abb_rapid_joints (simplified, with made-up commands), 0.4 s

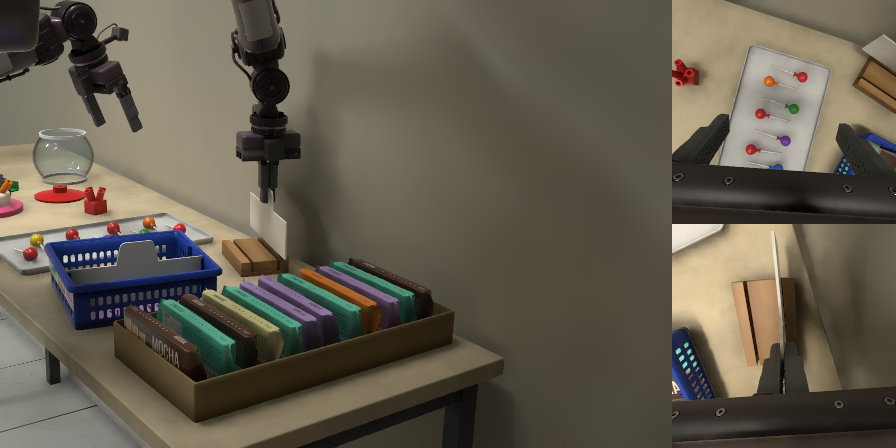R joints 85 11 -124 57 -56 14 -101, 578 -124 130, 1 0 -100, 89 -46 0, 2. L joints -10 1 -9 125 -1 -93 10, 451 162 241, 37 -7 -93, -2 -100 6, 110. Torso joints 857. Base. Camera -587 -1284 564, 73 62 -28, 66 -75 4
T_ROB_R: MoveAbsJ [85.0,11.0,-124.5,57.1,-56.3,13.6,-100.8], v10, fine, tool0;
T_ROB_R: g_MoveTo 2.2;
T_ROB_L: MoveAbsJ [-9.6,1.0,-8.8,125.3,-1.4,-93.2,10.0], v10, fine, tool0;
T_ROB_L: g_MoveTo 110.0;
Set_torso [857.1];
Set_base [0.0,0.0,0.0];

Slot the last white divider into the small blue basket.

T_ROB_R: MoveAbsJ [93.7,18.3,-118.6,72.2,-64.5,11.3,-90.2], v300, fine, tool0;
T_ROB_R: g_MoveTo 0.2;
T_ROB_L: MoveAbsJ [-9.6,1.0,-8.9,125.3,-1.4,-93.3,10.0], v10, fine, tool0;
Set_base [-0.1,0.1,0.0];
